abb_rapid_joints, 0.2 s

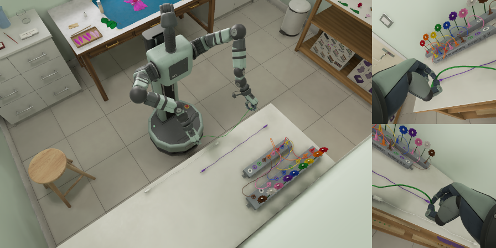R joints 129 31 41 115 40 23 0, 550 -154 161, 13 20 -97, 98 -19 9, 0, tips 15 29 91, 16 44 92, 6 37 55, -8 36 49. L joints 139 24 13 114 21 24 7, 565 253 154, 22 -15 -96, -92 -37 -15, 0, tips 14 -31 90, 16 -45 92, 5 -37 55, -9 -35 49. Torso joints 682. Base. Camera 1102 -589 1570, -43 27 -86, 58 82 -3
T_ROB_R: MoveAbsJ [128.9,31.2,41.3,114.8,39.9,22.5,0.2], vmax, fine, tool0;
T_ROB_R: g_MoveTo 0.0;
T_ROB_R: Set_thumb [14.7,29.3,90.6];
T_ROB_R: Set_index [16.2,44.2,91.9];
T_ROB_R: Set_middle [5.8,37.4,55.1];
T_ROB_R: Set_ring [-8.4,35.8,48.9];
T_ROB_L: MoveAbsJ [138.9,23.8,12.9,114.4,20.7,23.7,7.4], vmax, fine, tool0;
T_ROB_L: g_MoveTo 0.0;
T_ROB_L: Set_thumb [14.4,-30.7,90.2];
T_ROB_L: Set_index [15.6,-45.4,92.0];
T_ROB_L: Set_middle [5.2,-37.4,55.2];
T_ROB_L: Set_ring [-8.8,-35.4,49.2];
Set_torso [682.3];
Set_base [0.0,0.0,0.0];

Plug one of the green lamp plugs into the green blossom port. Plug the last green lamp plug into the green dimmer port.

T_ROB_R: MoveAbsJ [127.9,36.1,42.1,118.2,34.4,25.7,1.6], vmax, fine, tool0;
T_ROB_R: g_MoveTo 0.6;
T_ROB_R: Set_thumb [15.4,33.3,88.7];
T_ROB_R: Set_index [16.7,40.4,89.8];
T_ROB_R: Set_middle [5.8,37.4,55.2];
T_ROB_R: Set_ring [-8.4,35.7,49.0];
T_ROB_L: MoveAbsJ [140.2,31.5,12.0,117.3,15.7,27.2,6.5], vmax, fine, tool0;
T_ROB_L: Set_thumb [15.0,-33.2,88.8];
T_ROB_L: Set_index [16.3,-41.8,90.1];
T_ROB_L: Set_middle [5.2,-37.0,54.6];
T_ROB_L: Set_ring [-8.8,-35.4,49.3];
